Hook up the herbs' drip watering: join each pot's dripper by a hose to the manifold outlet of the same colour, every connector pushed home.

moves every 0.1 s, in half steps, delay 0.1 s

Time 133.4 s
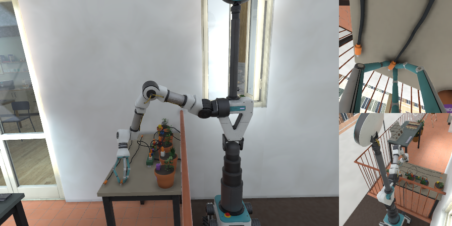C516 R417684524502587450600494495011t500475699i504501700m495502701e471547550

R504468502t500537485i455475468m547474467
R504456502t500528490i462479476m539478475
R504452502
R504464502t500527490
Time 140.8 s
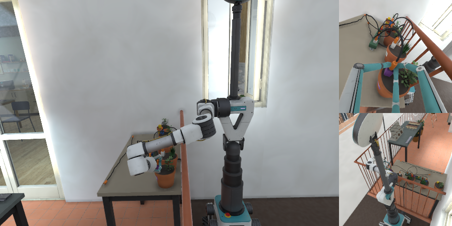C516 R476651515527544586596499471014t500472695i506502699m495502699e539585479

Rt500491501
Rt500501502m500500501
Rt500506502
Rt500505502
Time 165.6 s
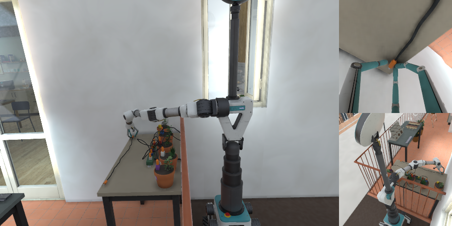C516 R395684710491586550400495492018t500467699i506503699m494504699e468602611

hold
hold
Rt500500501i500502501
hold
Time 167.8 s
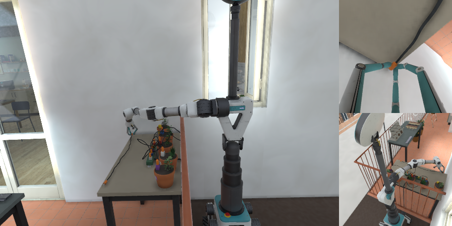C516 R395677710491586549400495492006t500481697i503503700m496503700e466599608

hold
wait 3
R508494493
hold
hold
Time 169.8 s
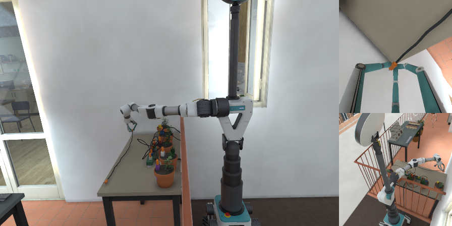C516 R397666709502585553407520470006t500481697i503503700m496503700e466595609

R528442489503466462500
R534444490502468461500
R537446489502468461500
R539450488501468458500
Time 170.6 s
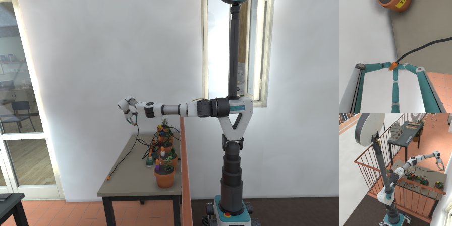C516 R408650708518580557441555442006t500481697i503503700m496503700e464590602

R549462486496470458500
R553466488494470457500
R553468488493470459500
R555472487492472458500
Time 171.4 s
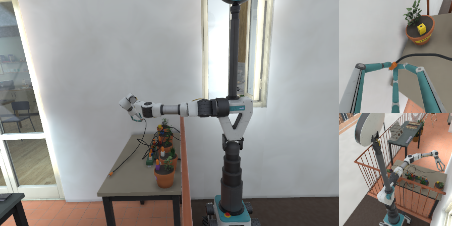C516 R425641705535572560492566425006t500481697i503503700m496503700e461587590

R557480488488474456500
R559482489485474457500
R559484489485474457500
R559486489484476456500
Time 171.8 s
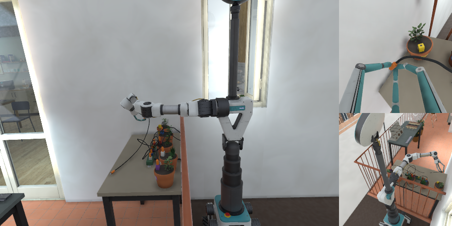C516 R434639704542568560518559421006t500481697i503503700m496503700e460586585

R557490488484476456500
R557490488481478457500
R559492489481478457500
R559492489481478457500
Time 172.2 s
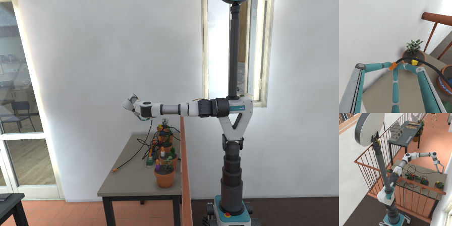C516 R444637702550562560541544420006t500481697i503503700m496503700e460584582

R561496490481478457500
R561498490479480456500
R559498489476480457500
R561502490476482457500
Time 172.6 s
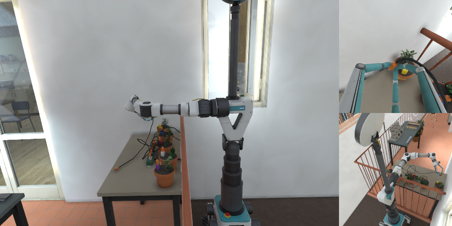C516 R453637701557556560559523422006t500481697i503503700m496503700e459583578

R565504490477482460500
R565510490481486466500
R563514489483488471500
R555516492489492481500
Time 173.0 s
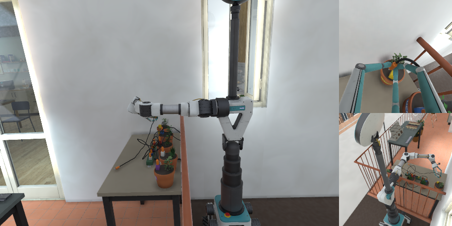C516 R463638699563551559568502427006t500481697i503503700m496503700e459582575

R544514493493496488500
R529510494
hold
hold
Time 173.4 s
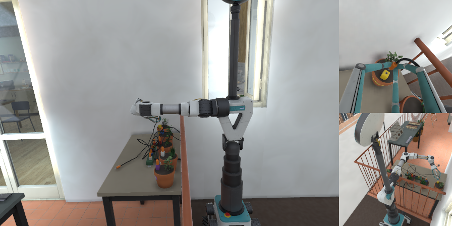C516 R469640698564549559569496428006t500481697i503503700m496503700e459582574

hold
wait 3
R502498501
R499498502
hold
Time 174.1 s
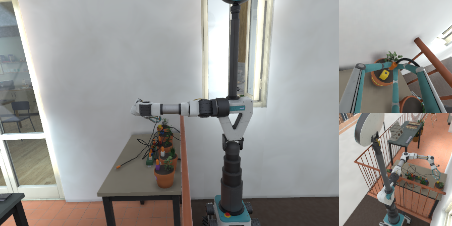C516 R469640698564549559569496428006t500481697i503503700m496503700e459582574

hold
hold
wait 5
R503506499496498503500
R501514498492496503500
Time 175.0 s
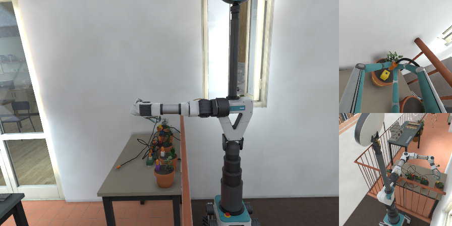C516 R469640699564550559569496428006t500481697i503503700m496503700e459582574

R501520498489494504500
R501522498489494504500
R504522500491496505500
R508520502
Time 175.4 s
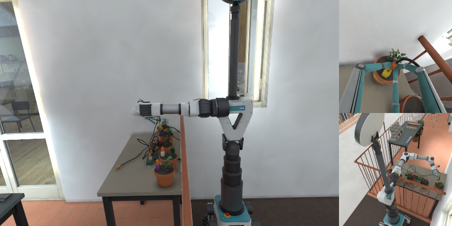C516 R468644699561554558571493430006t500481697i503503700m496503700e459582575

R508516502
R506514501
R503512499
R501512498
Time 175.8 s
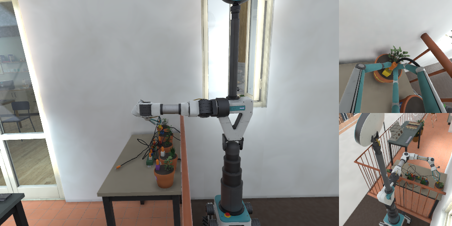C516 R469647699561555557572493430006t500481697i503503700m496503700e459582575

Rt500529489i459475473m541476473
R503508499t500533486i455473468m545473468
Rt500537484i451470463m549471463
Rt500539482i449469460m551470460
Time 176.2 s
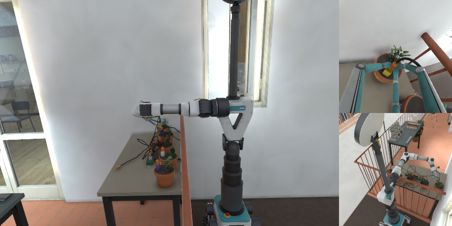C516 R469648699561555557572493431005t500482697i503503700m497503700e459582575

Rm551470461
Rt500538483
hold
hold
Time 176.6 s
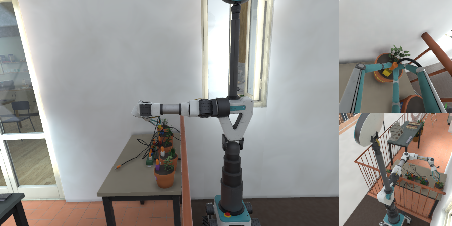C516 R469648699561555558572493431005t500482696i503504700m497503700e459582575

R502512501
R502520501
R502526501
R503528499
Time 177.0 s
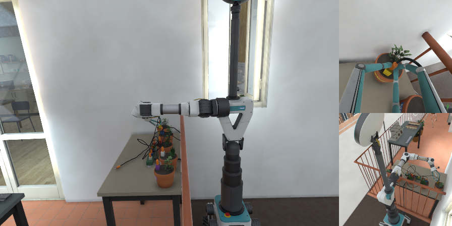C516 R469649699561555558572494431005t500483696i503504700m497504699e459583576

R503526499
hold
R504512500
R502502496
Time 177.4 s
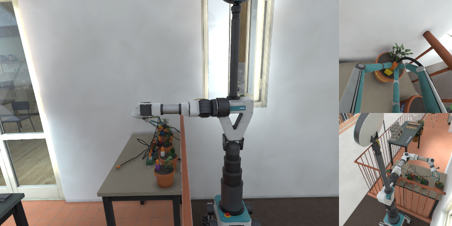C516 R469651699561554558572494430005t500483696i505504700m499504699e459583577

R498500495
hold
hold
hold
Rt500507497i475484486m522485487
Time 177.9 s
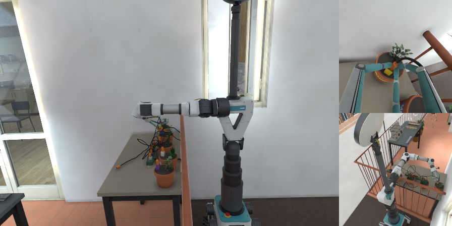C516 R469651699561555557571493430005t500483696i504504700m498504699e459583576

Rt500483500i501499499m496499500
R499502497500500500500
Rt500483500i500501500m497501500
Rt500497501
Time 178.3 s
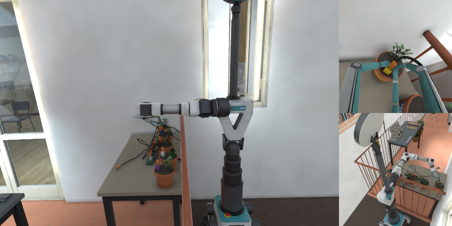C516 R469651699561555557571493430018t500467696i507504700m495503699e459583576

Rt500506501i497499499
Rt500509501i496498498
Ri495497497
R503496499t500502500i495496497
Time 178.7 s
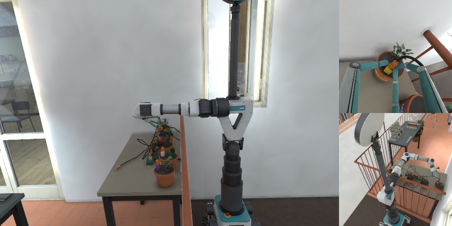C516 R469651699561555557571493430015t500471697i506504700m494503699e459583576

Rt500501500i495496498
Ri496496499
Ri497496500
Ri498496500
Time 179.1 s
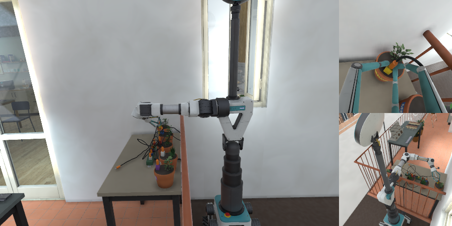C516 R469651699561555557571493430014t500473697i505503700m493503700e459583576

Ri499496500
Ri500497499
R501494498i500497498
R498488495i501498497
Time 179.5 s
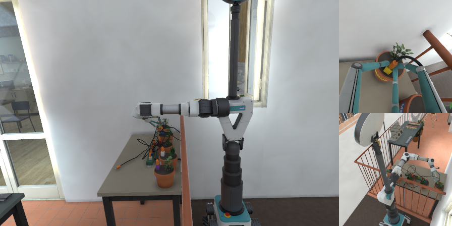C516 R469651699561555557571493430014t500473697i505503700m494503700e459583576

R491478487
R477468478499500502500
R457454470498500508500i500498500
R437442465497500514500i500500502e503478486
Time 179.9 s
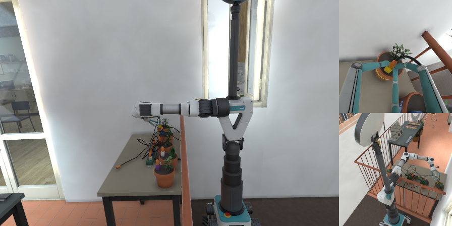C516 R465647696560556557571494430014t500473697i506501698m494503700e459582574

R420432463495500524500t500497501i500502502e501482485
R410426460489500530500t500496502e503480490
R408424455484498537500t500496502i499501500e501484489
R412426448480496541500t500497501
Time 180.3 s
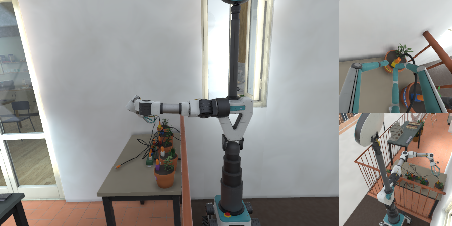C516 R451637690551566554572501430017t500469699i506503699m494503700e460578570

R417432437476496544500
R423438426473494545500
R428446416472494544500
R430450406472492544500
